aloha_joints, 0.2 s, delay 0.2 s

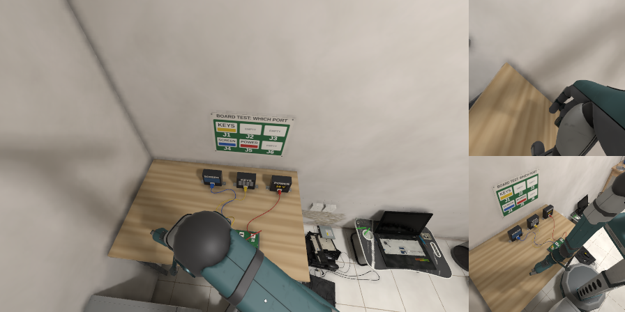R joints -93 61 103 -33 -15, 20 594 179, 14 21 -97, -26 95 17, 34, tips 15 13 109, 15 80 110, 6 44 74. Torso joints 931. Base. Head 38 51. Camera 0 220 1028, 50 39 -77, 61 -79 0
[-1.627, 1.067, 1.804, -0.569, -0.260, 0.35, 0.015, 0.013, 0.109, 0.015, 0.080, 0.110, 0.006, 0.044, 0.074, 0.931, 0.000, 0.000, 0.000, 0.662, 0.883]

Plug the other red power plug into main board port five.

done
